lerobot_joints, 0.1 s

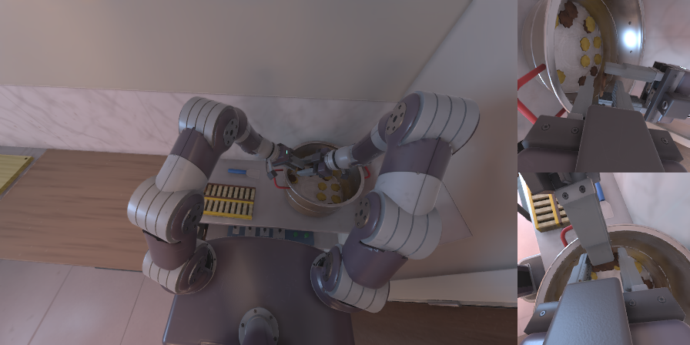R joints 14 26 15 116 73 44 -162, 447 -132 1019, 25 63 -74, 97 -17 18, 44. L joints -19 24 34 92 88 45 -68, 449 -109 1027, 10 -78 -62, -25 -62 74, 32. Torso joints 757. Base. Camera 13 5 1620, 55 5 -84, 9 -100 0
{"right_j1.pos": 14.0, "right_j2.pos": 26.2, "right_j3.pos": 14.9, "right_j4.pos": 115.7, "right_j5.pos": 73.0, "right_j6.pos": 44.3, "right_j7.pos": -161.9, "right_grip.pos": 47, "left_j1.pos": -18.8, "left_j2.pos": 23.8, "left_j3.pos": 33.9, "left_j4.pos": 91.5, "left_j5.pos": 88.5, "left_j6.pos": 44.6, "left_j7.pos": -68.5, "left_grip.pos": 34, "t1.pos": 757.0, "forward.pos": 0.0, "left.pos": 0.0, "turn_left.pos": 0.0}

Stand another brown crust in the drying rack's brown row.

{"right_j1.pos": 14.0, "right_j2.pos": 26.2, "right_j3.pos": 14.9, "right_j4.pos": 115.7, "right_j5.pos": 73.0, "right_j6.pos": 44.3, "right_j7.pos": -161.8, "right_grip.pos": 44, "left_j1.pos": -18.8, "left_j2.pos": 23.8, "left_j3.pos": 33.9, "left_j4.pos": 91.5, "left_j5.pos": 88.4, "left_j6.pos": 44.6, "left_j7.pos": -68.4, "left_grip.pos": 25, "t1.pos": 757.0, "forward.pos": -0.1, "left.pos": -0.1, "turn_left.pos": 0.0}
